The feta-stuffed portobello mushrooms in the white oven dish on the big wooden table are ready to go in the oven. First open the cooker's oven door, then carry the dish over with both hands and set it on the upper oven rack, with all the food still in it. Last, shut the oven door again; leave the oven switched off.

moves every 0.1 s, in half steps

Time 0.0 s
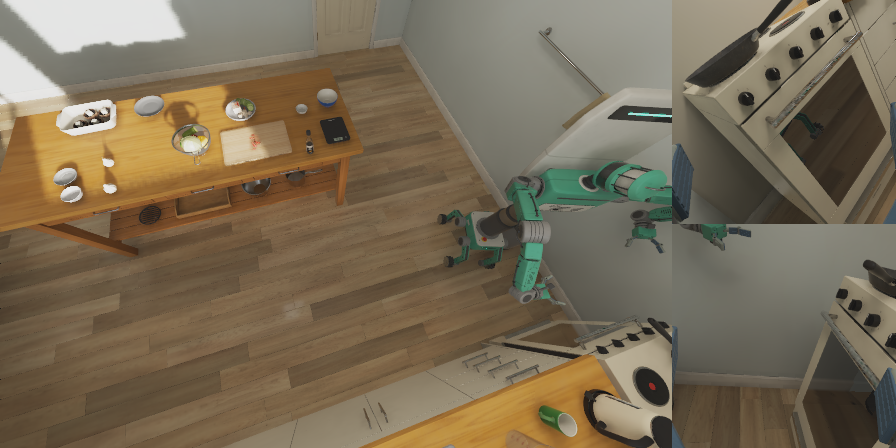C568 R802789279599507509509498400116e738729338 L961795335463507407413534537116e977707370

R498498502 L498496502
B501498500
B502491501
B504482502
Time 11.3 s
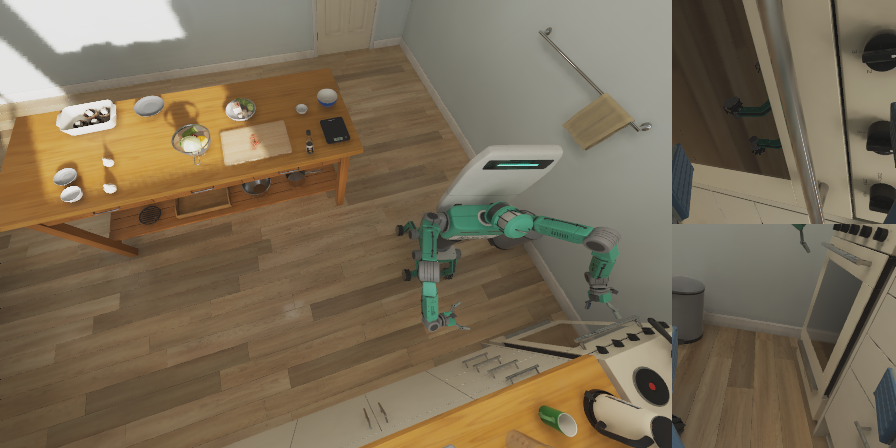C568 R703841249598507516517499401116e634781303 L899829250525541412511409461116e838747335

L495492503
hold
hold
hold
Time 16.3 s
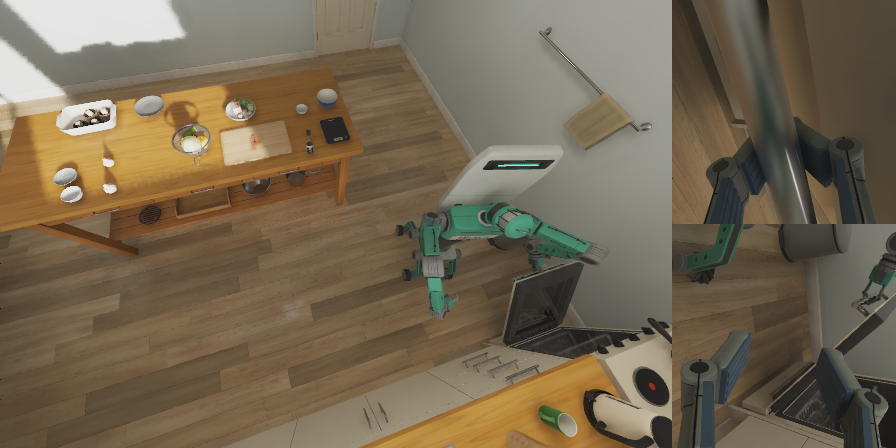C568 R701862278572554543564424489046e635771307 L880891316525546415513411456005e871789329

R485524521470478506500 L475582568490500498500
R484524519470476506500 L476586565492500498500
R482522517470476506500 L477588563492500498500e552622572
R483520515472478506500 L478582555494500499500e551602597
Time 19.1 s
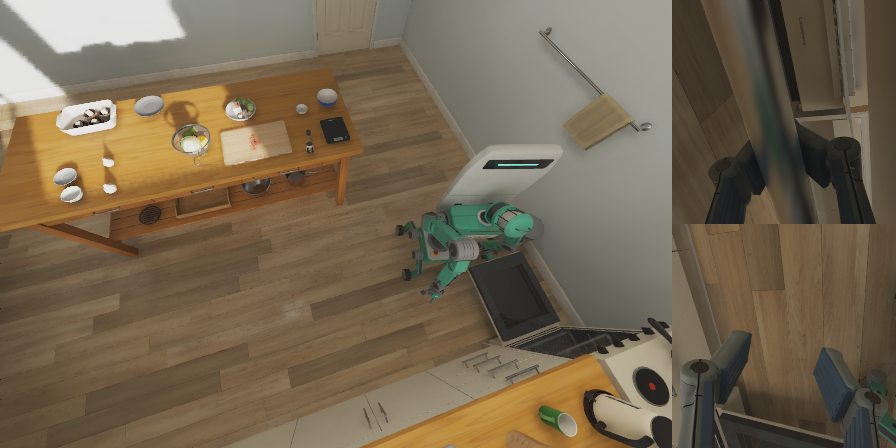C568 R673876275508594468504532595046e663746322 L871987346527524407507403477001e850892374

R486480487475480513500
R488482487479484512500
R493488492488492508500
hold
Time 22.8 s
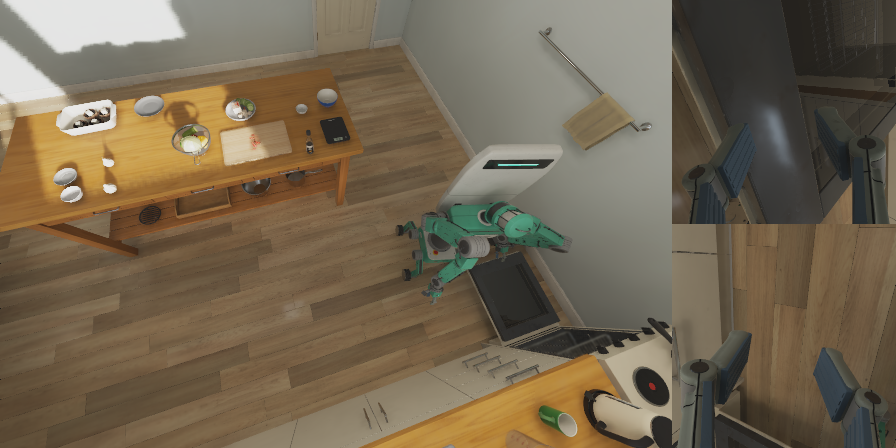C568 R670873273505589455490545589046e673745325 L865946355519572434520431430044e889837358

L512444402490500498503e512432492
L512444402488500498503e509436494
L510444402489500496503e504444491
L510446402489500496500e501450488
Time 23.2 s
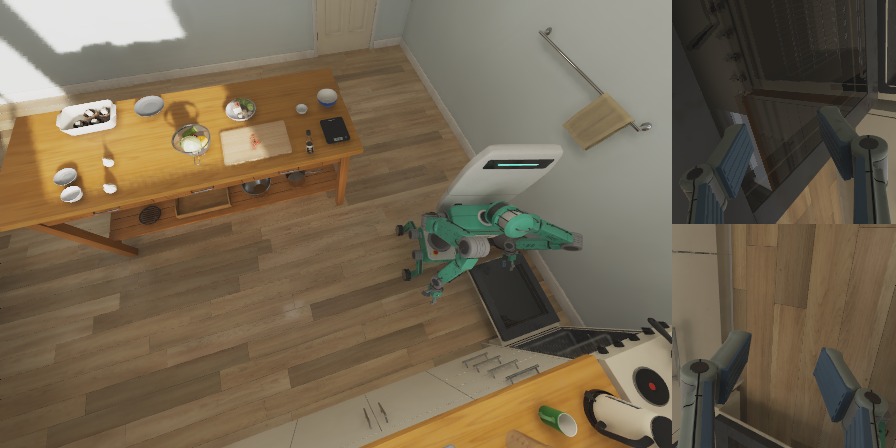C568 R670873273505589455490545589046e673745324 L868935334521567429519426435047e891823356

L510444402486500497500e497452483
L512444402486500497500e495456483
L512444402489500496500e490456480
L510448402489500496500e489462475
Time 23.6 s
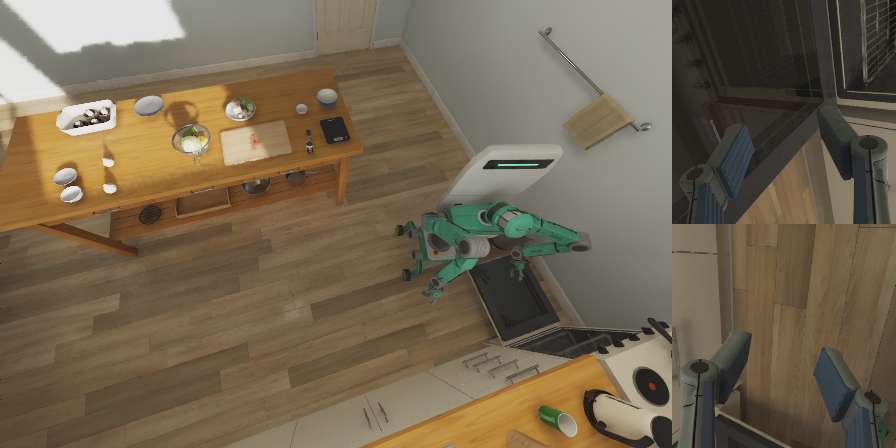C568 R670873273505589455490545589046e673745325 L870924313522561424517421442047e890812353

L506450401489500496500e486466470
L507452399489500496500e483468466
L505454399490500498500e481470465
L505454399490500498500e480474467
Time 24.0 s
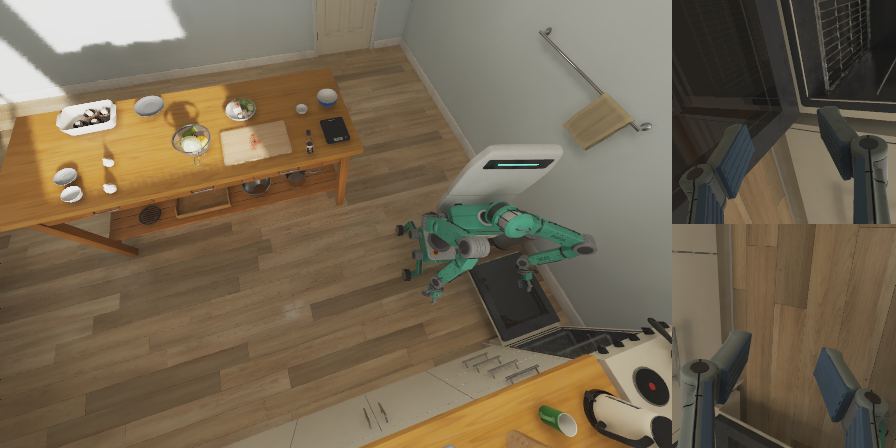C568 R670873273505589455490545589046e673745324 L872914292523554419515416448047e887805346

L505454399491500496500e478480467
L505454399491500496500
L505452399490500498500
L504452401488498498500e475488464
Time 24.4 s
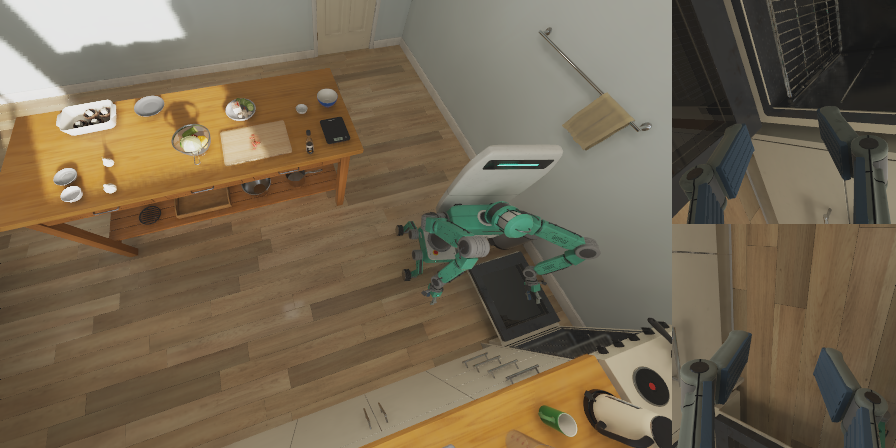C568 R670873273505589455490545589046e673745325 L873906270524548416513412454047e882800339

L504454401489498496500e471492461
L504454401491500496500e469492461
L504454401491502496500e469494463
L504452401490500498500e469500463
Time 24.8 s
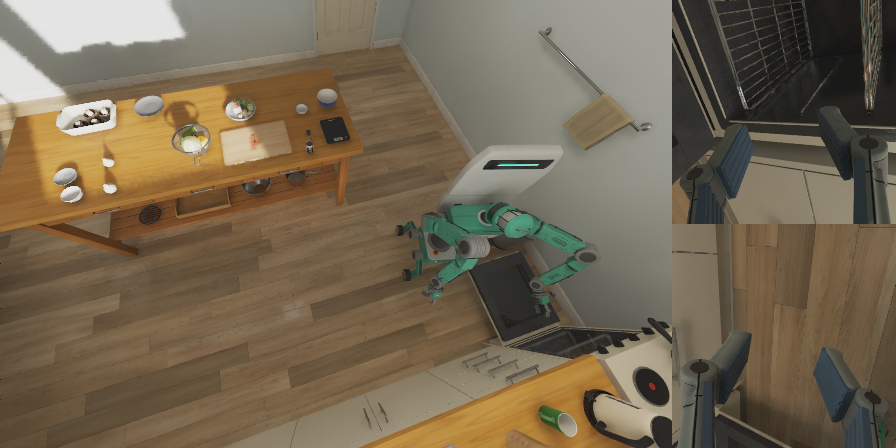C568 R670873273505589455490545589046e673745325 L874897248525541412511409460047e876798331

L504454401490500498500e467502462
L506452401490500498500e463504460
L506456405491500496500e463508462
L504458413491500496500e463514462
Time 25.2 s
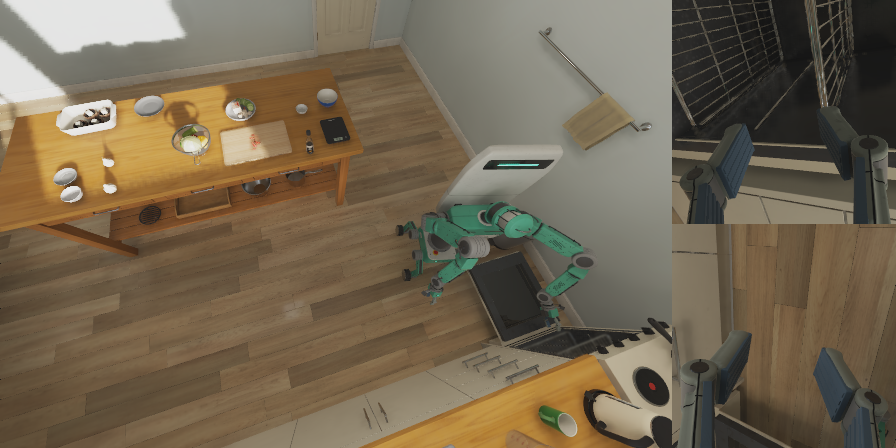C568 R670873273505589455490545589046e674744325 L876888227526535410510406467047e868799323

L503464427493500496500e470516469
L502474451
L500486480498500500500
hold
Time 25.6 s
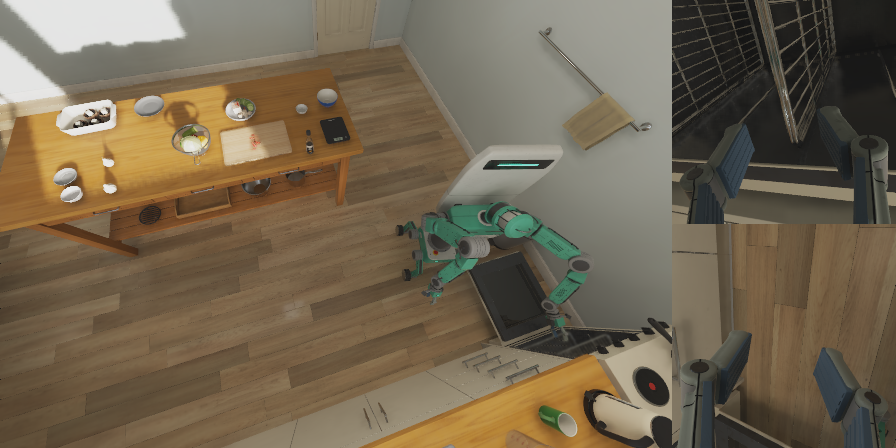C568 R670873273505589455490545589046e674744325 L876883215526531409509405470047e864800319

hold
hold
L506502481
L513510460
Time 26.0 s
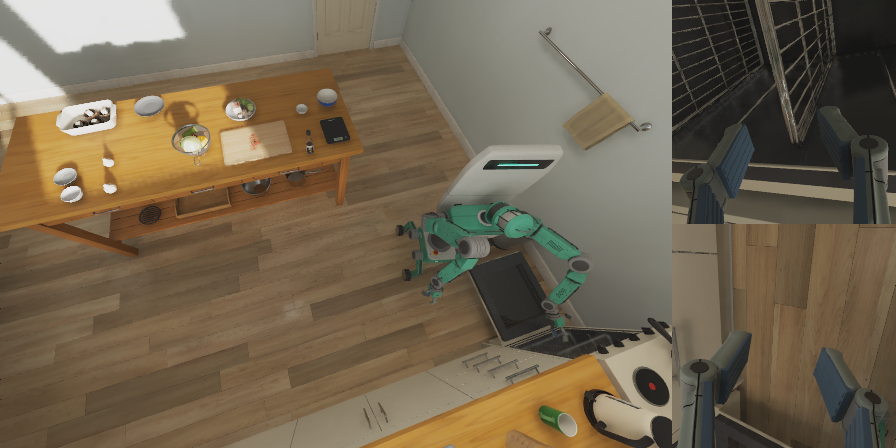C568 R670873273505589455490545589046e674744325 L877883214526531409509405470047e863801318

L515516446
L516516444
L516514444
L515514446
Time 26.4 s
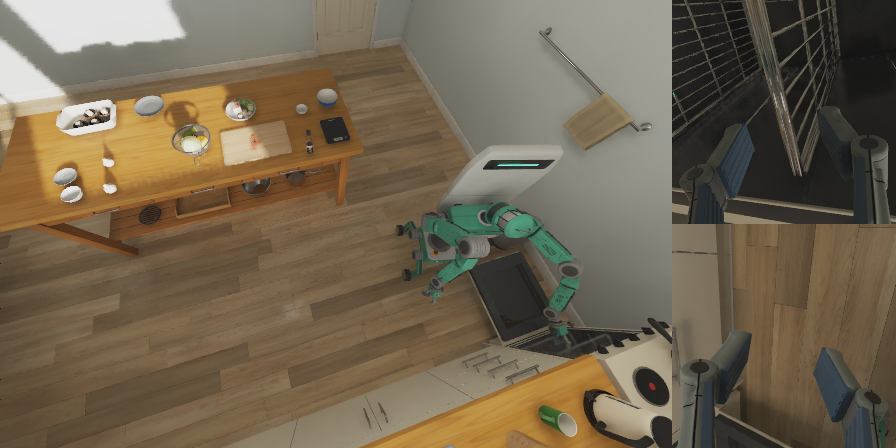C568 R670873273505589455490545589046e674744325 L881888202526531409509405470047e857812313

L512512453498498500500
L509508465
L504502482
L501496496500500498500
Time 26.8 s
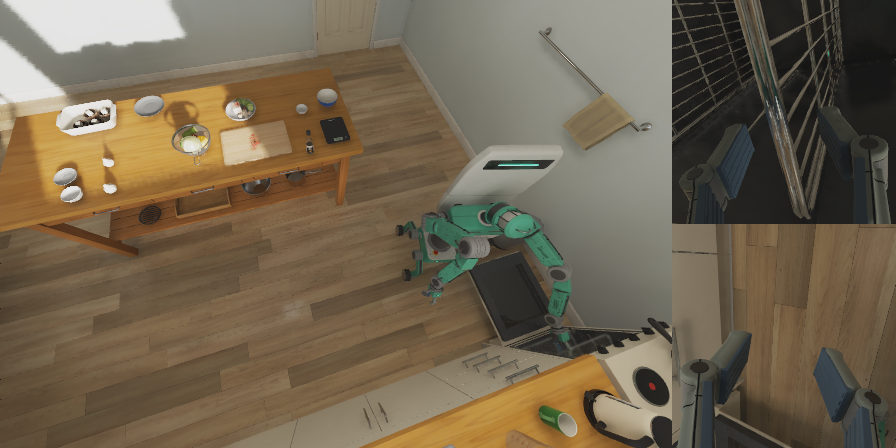C568 R670873273505589455490545589046e674744325 L883891194527530409509405471047e851823310

hold
L497494504500500500460
L497494504500500500460
L500494502500500500460
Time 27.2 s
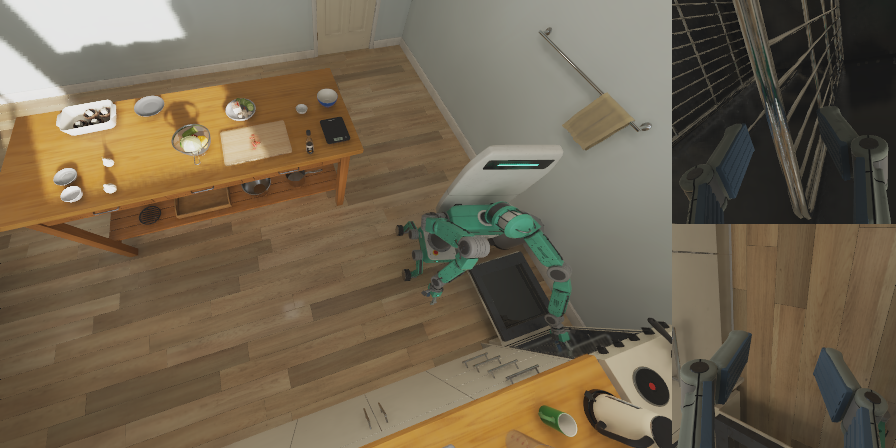C568 R670873273505589455490545589046e674744325 L883891194527531409509405471047e851823310

hold
hold
L497494504500500500466
hold
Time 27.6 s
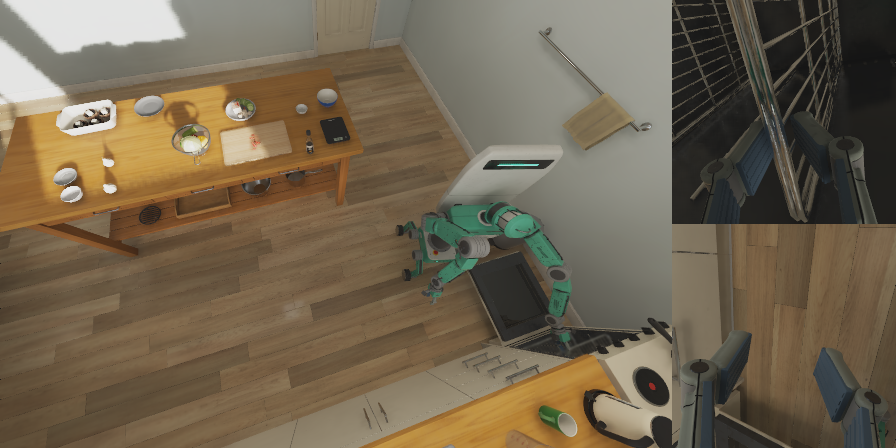C568 R670873273505589455490545589046e674744325 L883890193527530409509405471014e851823310

hold
hold
hold
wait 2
L490498529e521480508
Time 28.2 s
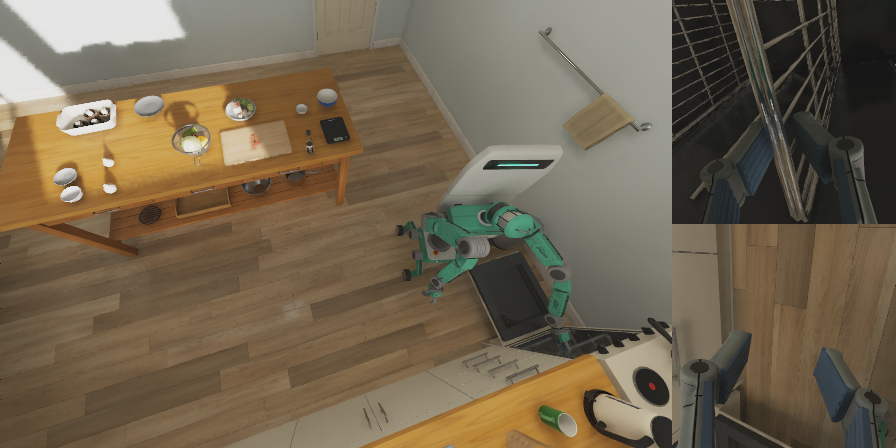C568 R670873273505589455490545589046e674744325 L883890194527530408509404472014e851823310

L482498557
L475498581
L473498588
L471498592
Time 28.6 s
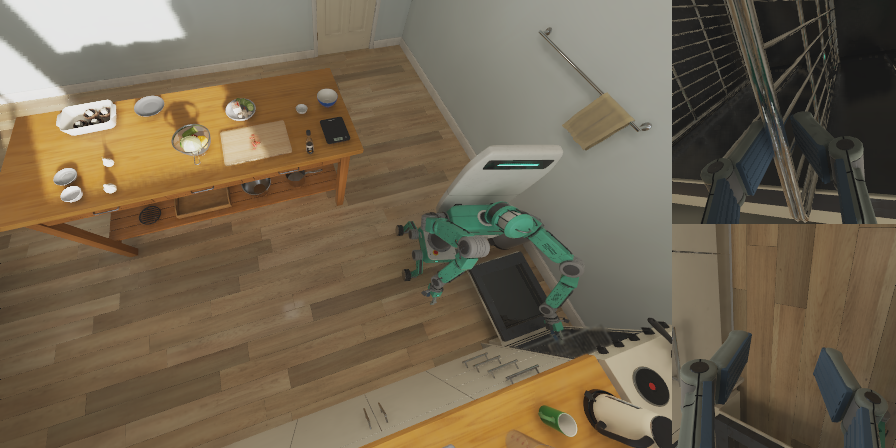C568 R670873273505589455490545589046e673744325 L878890211527529408508404473013e860811315

L470498594e536454532
L470498594e536462534
L470498594e534470534
L468498593e530474533
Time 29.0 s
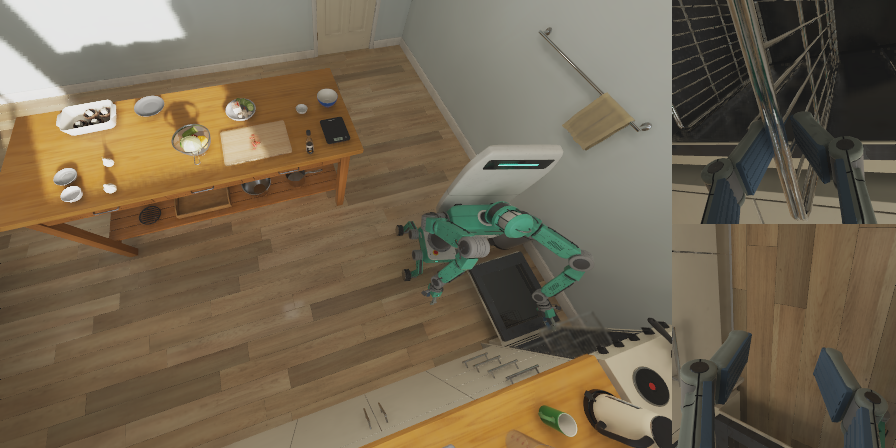C568 R670873273505589455490545589046e673744325 L872890230528529408508404473013e868802322

L468498593e528476532
L469498592e524482530
L469498588e524486530
L474498576e521492527
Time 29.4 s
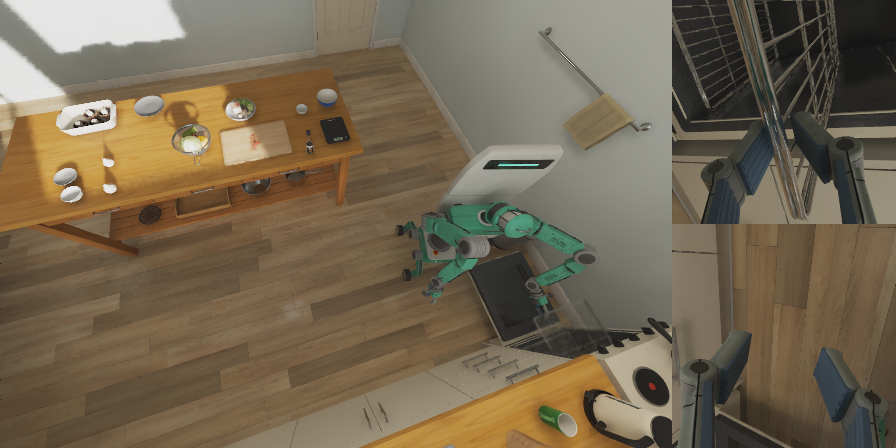C568 R670873273505589455490545589046e673744325 L867890249528529408508404473013e874799329

L478498559e514492519
L485498534e506496509
L491498512
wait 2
L494498501506502501532
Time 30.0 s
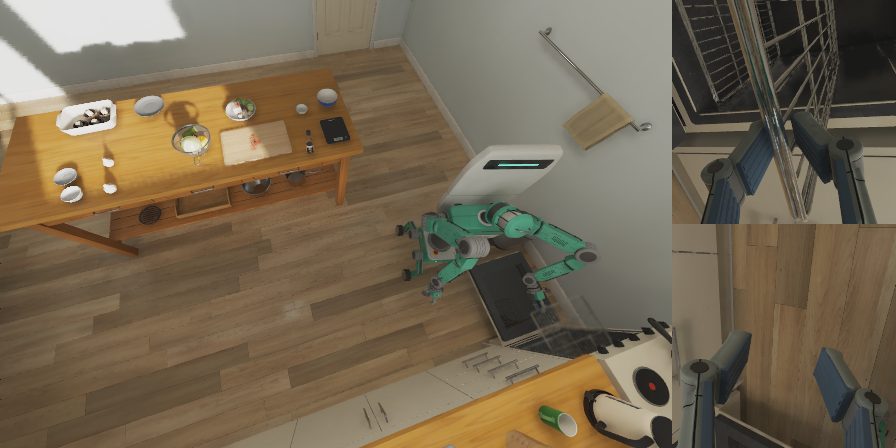C568 R670873273505589455490545589046e673745325 L865890255528528408508404473013e877798332

hold
hold
hold
L500494500502500500500
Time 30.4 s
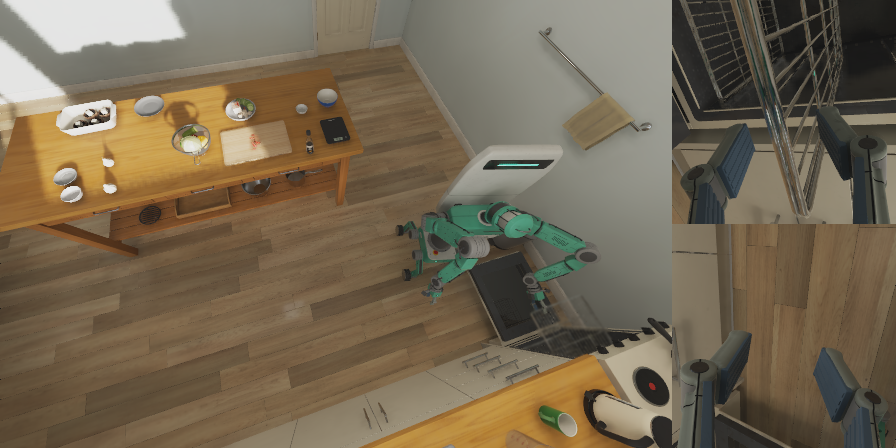C568 R670873273505589455490545589046e673745325 L864890255527530409509405471046e876798332

hold
L494490519
L483478554
L475468581e526480540
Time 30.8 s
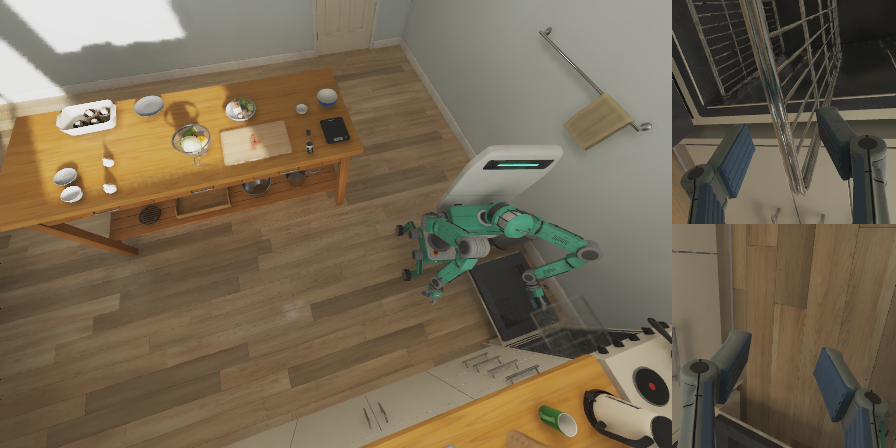C568 R670873273505589455490545589046e673745325 L862888262527531409509405470046e878796334

L474466586e527484545
L480474567e520490533
L489486532
hold
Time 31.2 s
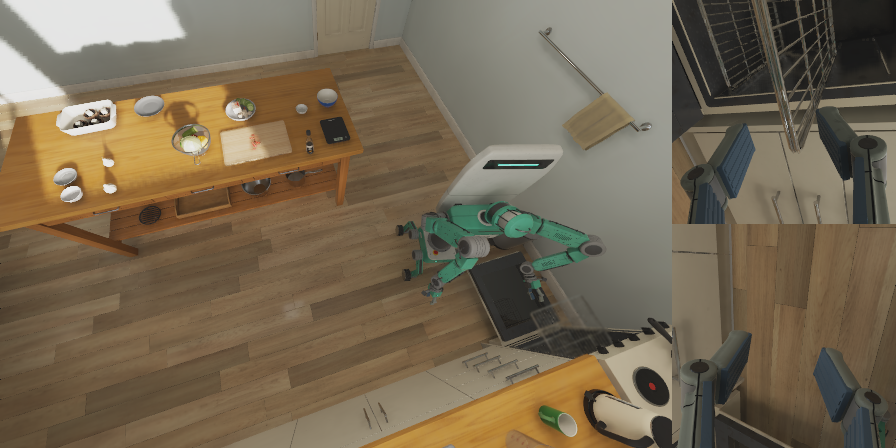C568 R670873273505589455490545589046e673744325 L859884273527531409509405471046e882793341

hold
L500496502
L498494502
L491494496502502500500
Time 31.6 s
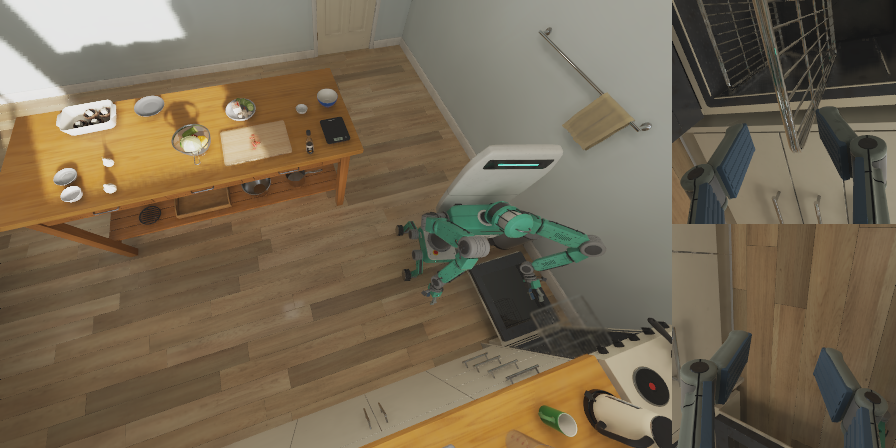C568 R670873273505589455490545589046e673745325 L859884273527531409509405470046e882794341

L476494487506506501500
L461492480511510504500e471472472
L446490474517514506500e460458465
L432488472521518506500e451448461
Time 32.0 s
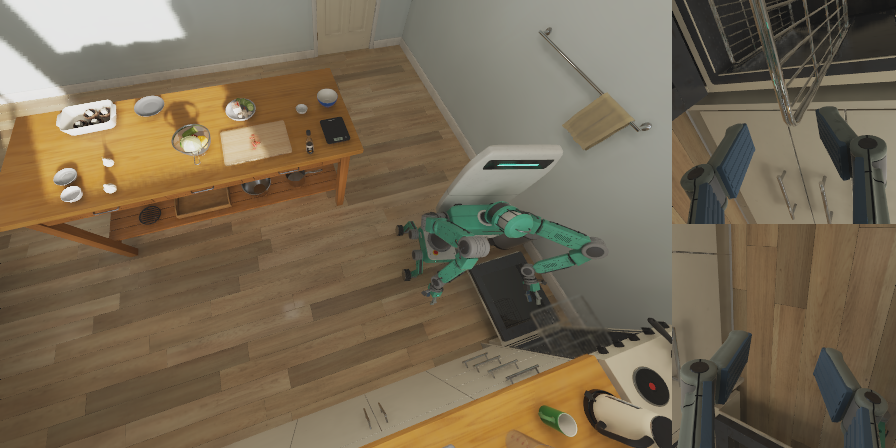C568 R670873273505589455490545589046e673745325 L850883268518540410509408461046e877788337

L420486473525520507500e439440459
L414484480527520506500e427430458
L410482489532520505500e416424462
L410480500534520503500e408420471
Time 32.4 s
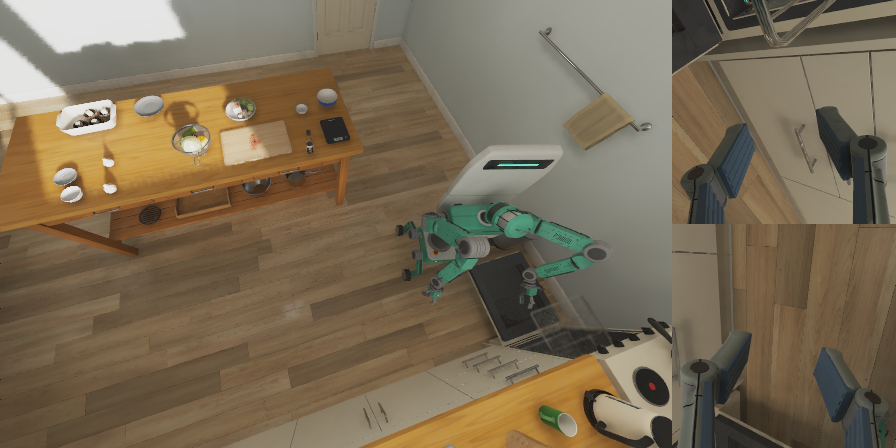C568 R670873273505589455490545589047e674744325 L832881265503559419505419441046e862773328

L412478508535518501500e399420477
L419478518535514501500e395424486
L427478526535510499500
L436480534533508499500
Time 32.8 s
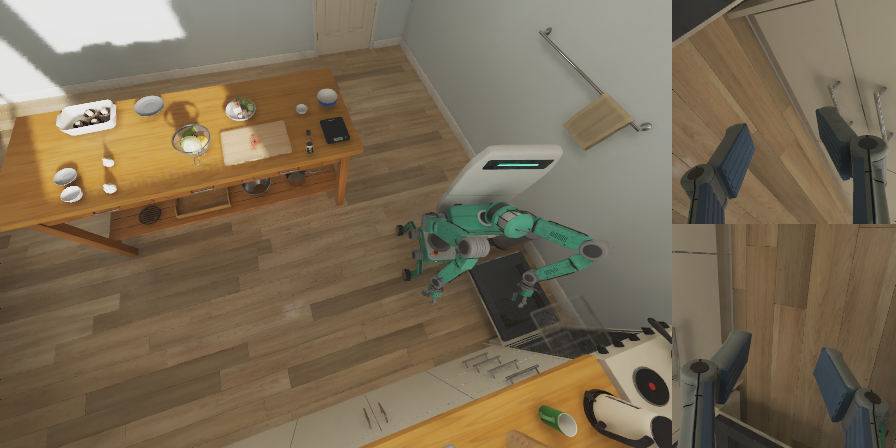C568 R670873273505589455490545589046e674745325 L816877269497577436499436423046e840757325

L445480538529506498500
L456482536525502497500
L465484531521500496500
L474488527517500497500
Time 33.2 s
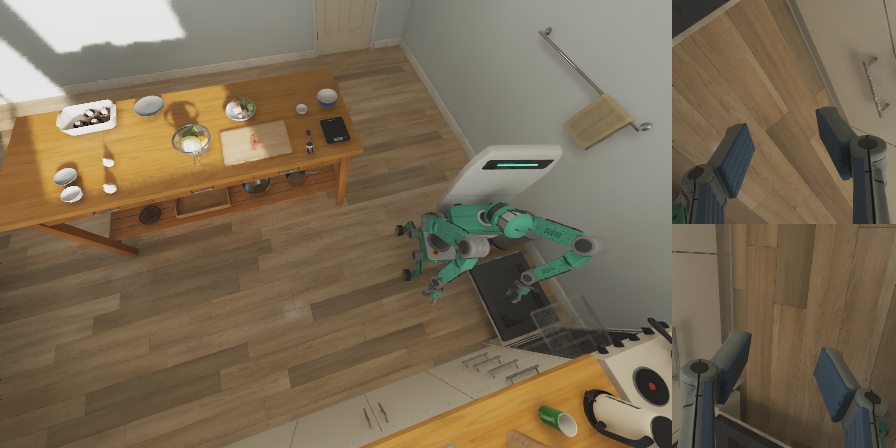C568 R670873273505589455490545589046e674744325 L807874276498587451496451413046e822747328

L481490521513500499500
L491494512508500500500
hold
L500498502
hold
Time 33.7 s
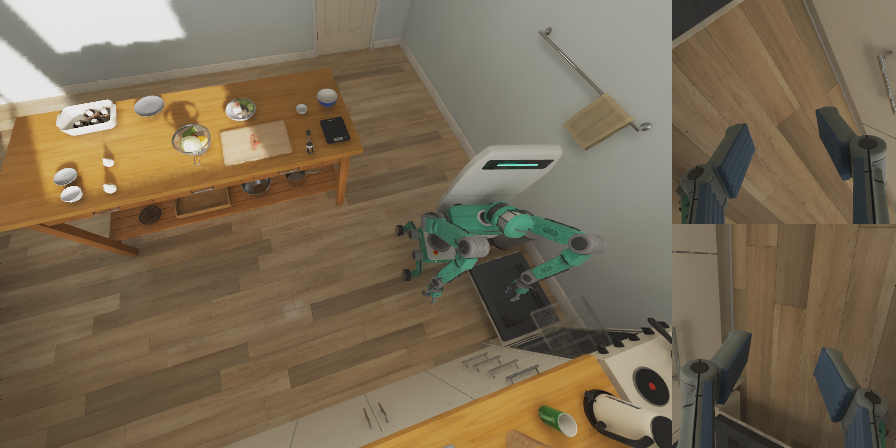C568 R670873273505589455490545589046e674744325 L805873278498589455496455411046e816745329

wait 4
L502498500
hold
hold
hold
R500496502 L500494502
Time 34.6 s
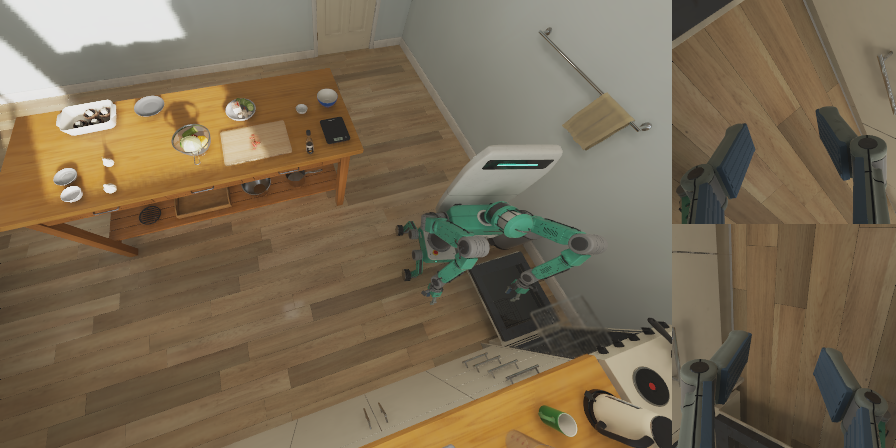C568 R670873273505589455490545589046e674744325 L805873278498589455496455411046e816745329

R500488502e493492496 L500488502e496492497
R500478502e493482494 L500478502e497482495
R500468502e497472495 L498468500e499472496
R500460502e499466496 L500460500e498466498
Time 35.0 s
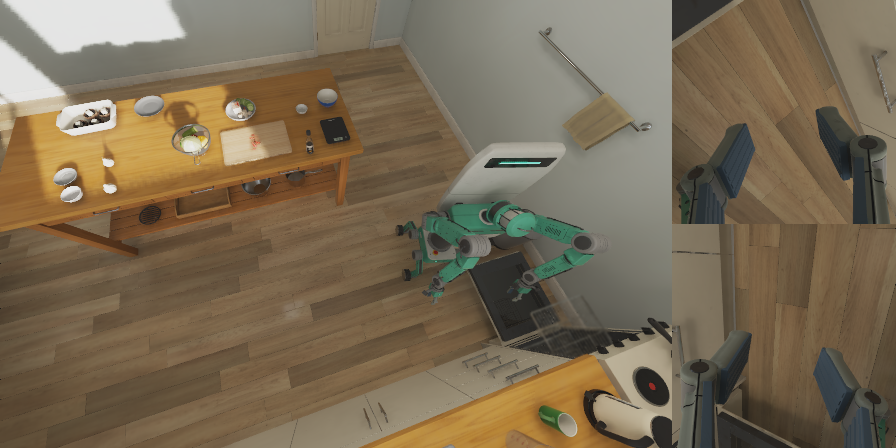C568 R670868273505589455490545589046e673741325 L805869278498589455496455411046e816741329

R500450502e498458502 L500450502e498456502
R500442502e495452505 L500442502e494450507
R500448502e496454501 L498446502e495454503
R500456500e497460495 L500454502e499460496
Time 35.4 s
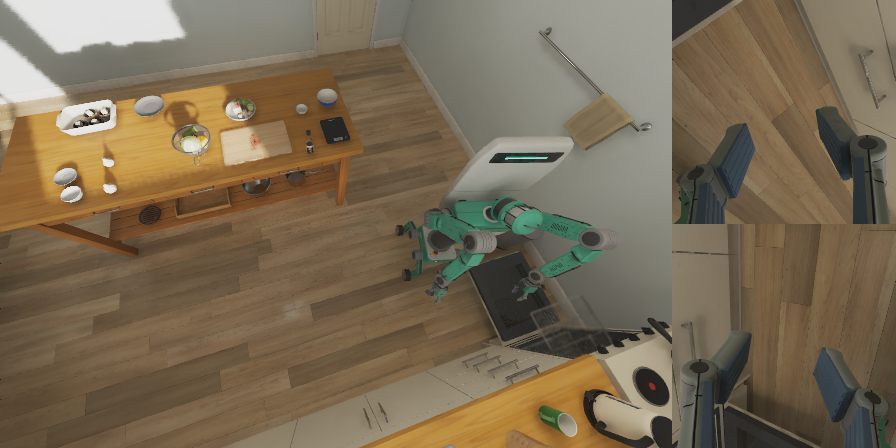C568 R670858273505589455490545589046e672730326 L805858278498589455496455411046e815731331

R500456500e499460496 L500454500e499460496
R500452500e498458498 L500452500e498458498
R500454502e499460496 L500454502e501460496
R500456502e499460496 L500456502e501460496
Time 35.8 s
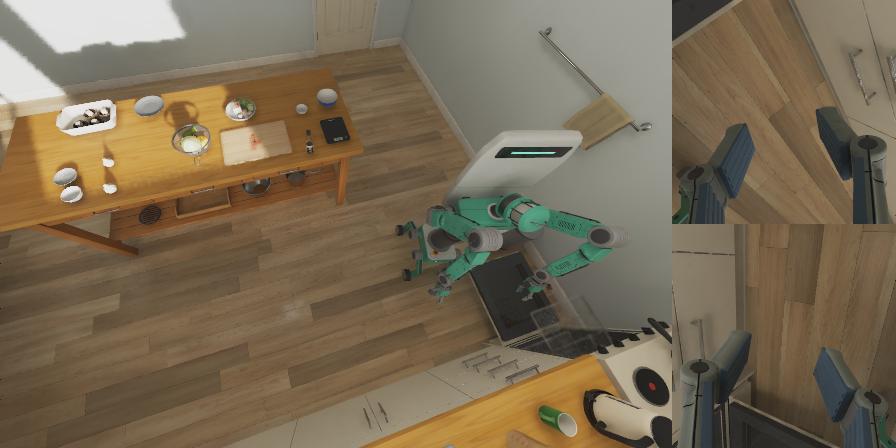C568 R670848273505589455490545589046e672721326 L805849278498589455496455411046e815721331

R500458502e499462496 L500458502e499462494
R500454502e498460498 L500454502e498460498
R500456502e499462496 L500456502e499462496
R500454502e498460498 L500454502e498460498
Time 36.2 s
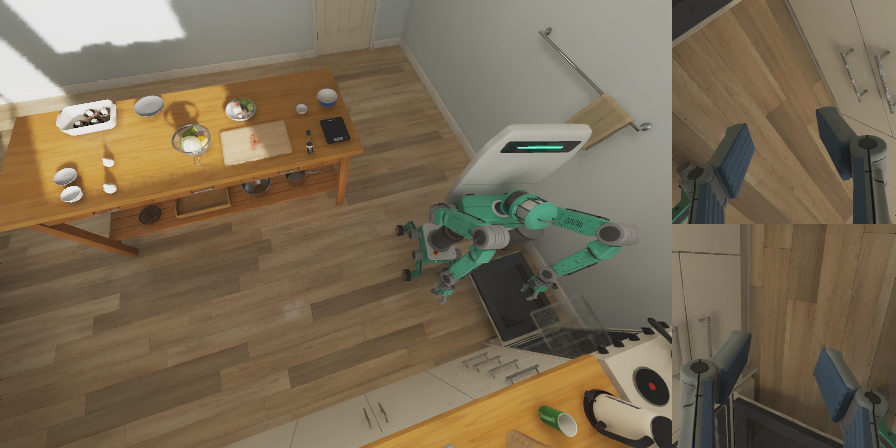C568 R670840273505589455490545589046e672712326 L805840278498589455496455411046e815713331

R500454502e498460498 L500454502e498460498
R500456502e499462496 L500456502e499462496
R500458502e499462494 L500458502e499462494
R500454500e499460496 L500454500e499460496
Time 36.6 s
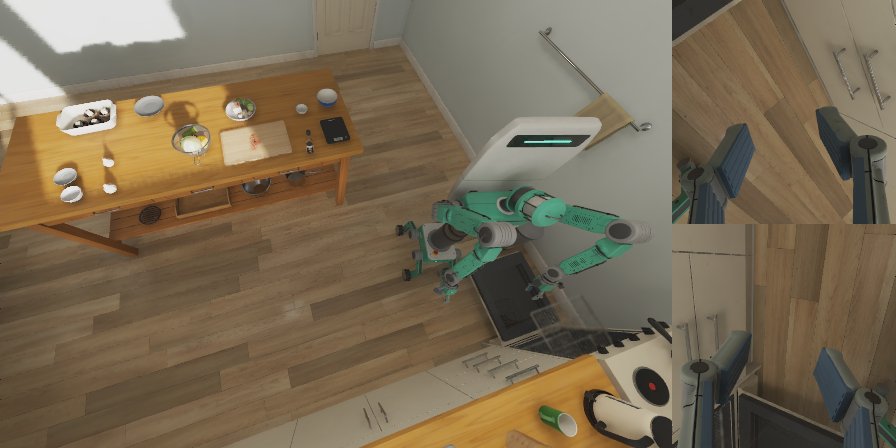C568 R670831273505589455490545589046e672703326 L805831278498589455496455411046e815704330

R500452500e498458498 L500452500e500458498
R500454502e498460498 L500454502e500460498
R500458502e499462496 L500458502e499462496
R500458502e499462496 L500456502e499462496
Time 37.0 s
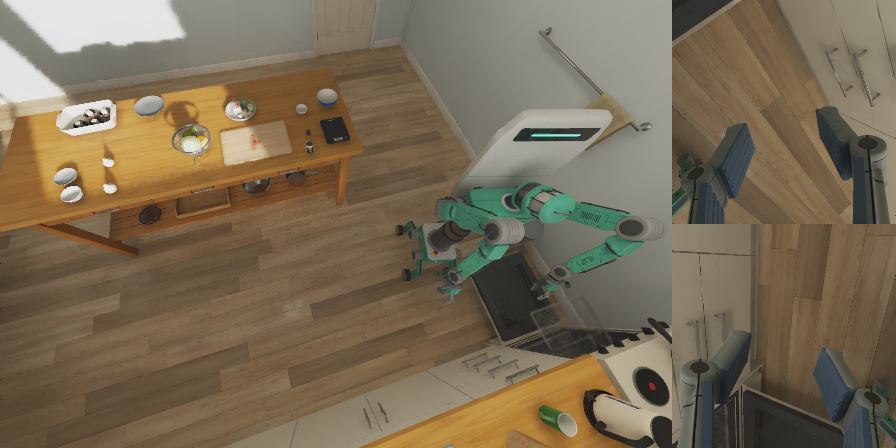C568 R670822273505589455490545589046e672694326 L805822278498589455496455411046e815695331

R500458502e499462494 L500456502e499462496
R500462502e502466490 L500462502e502466490
R500470502e505474487 L500472502e503474486
R500482502e502484490 L500482502e502486490
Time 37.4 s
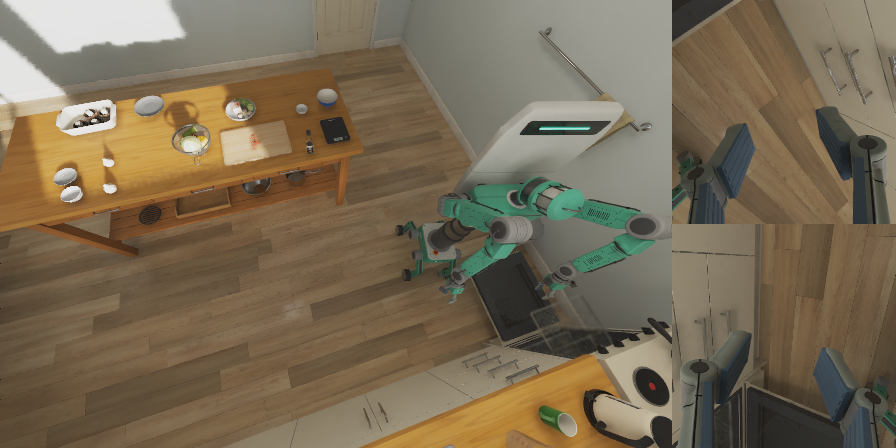C568 R670815273505589455490545589046e673687325 L805815278498589455496455411046e816687329

R500492502e499496496 Le499496496
Re498502498
hold
hold
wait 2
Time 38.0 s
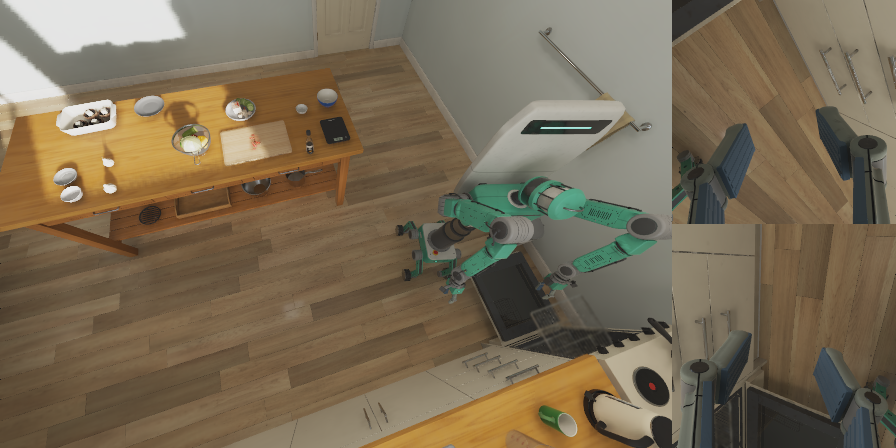C568 R670815273505589455490545589046e673686325 L805815278498589455496455411046e816686329

B496499500
B491499501
B485498502
B479498503
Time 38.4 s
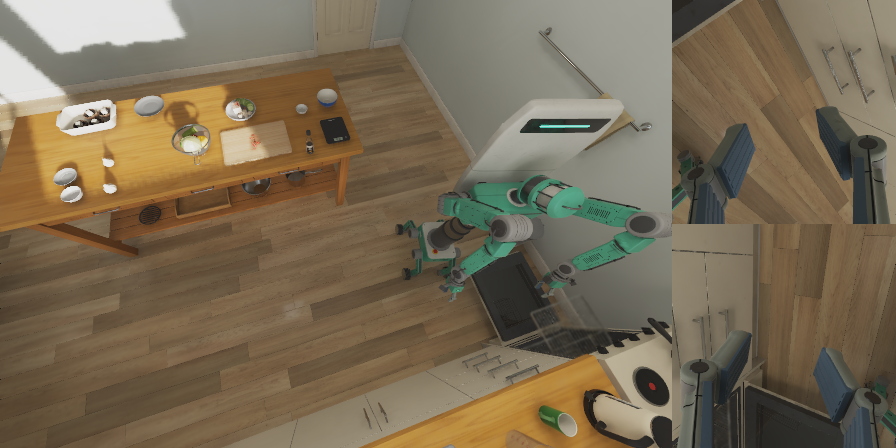C568 R670815276505589455490545589046e673686328 L805815281498589455497455411046e815686333

B473497504
B468497505
B463496505
L498496502 B458495505
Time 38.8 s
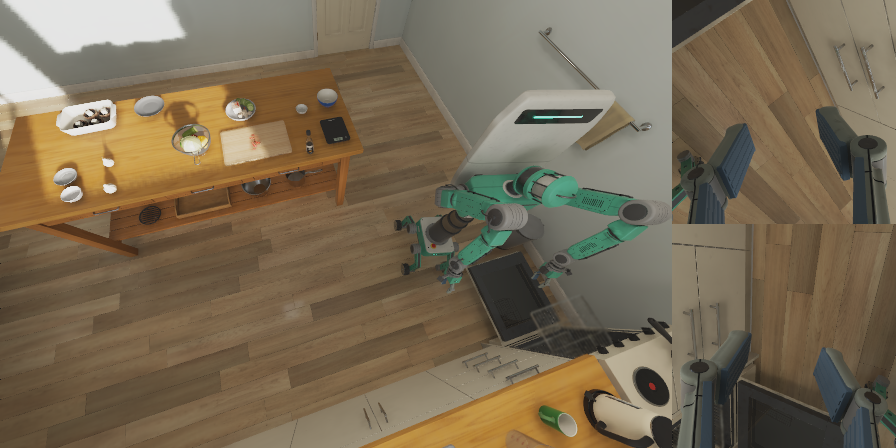C568 R670815288505589455488545589046e672686340 L805815295498589455498455411046e814686347

B453494506
R497496504 B449494507
B444494508
B440493508
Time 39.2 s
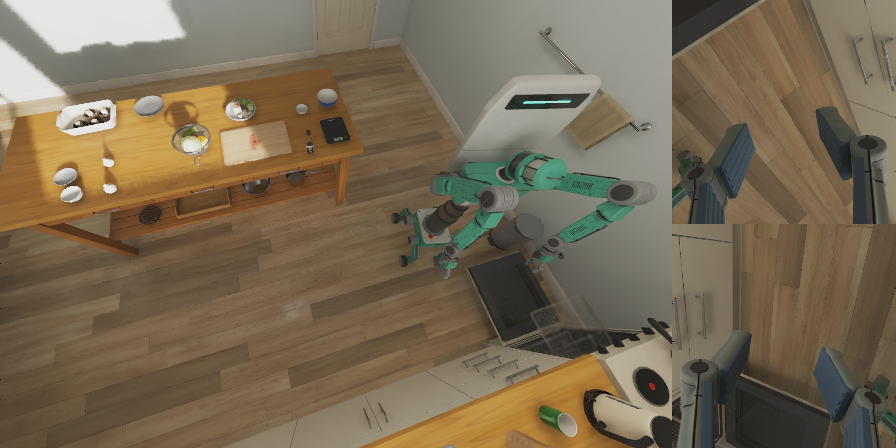C568 R668815308506589455487545588046e669686360 L803815317499589455500455411046e812686369

B437493509
B434492509
B431492509
B429491510
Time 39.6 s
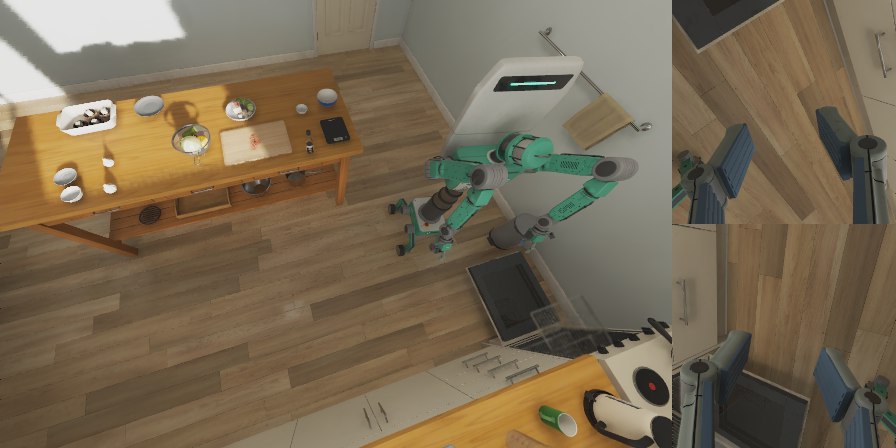C568 R666814334507589456484545588046e666686386 L801815347500589455502455411046e808686399

B427491510
B426491510
B425492510
B425491510
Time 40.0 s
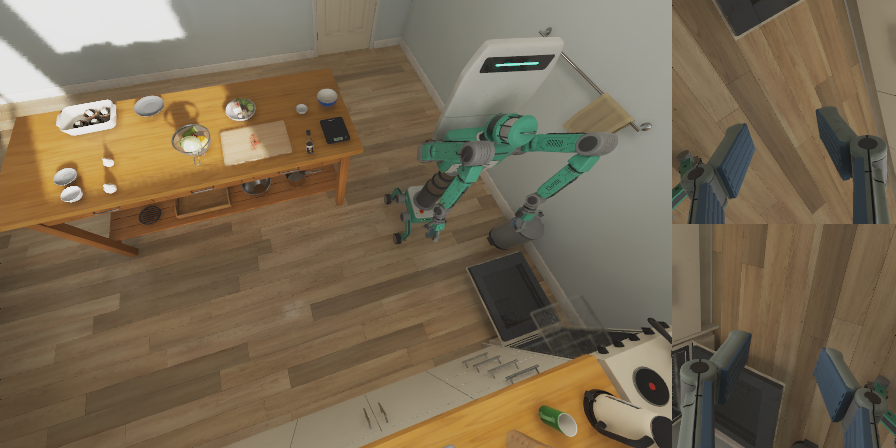C568 R663815363509589456482545587046e661686415 L797815380502589455505455411046e802686432

B425491510
B424491511
B425492511
B427491510
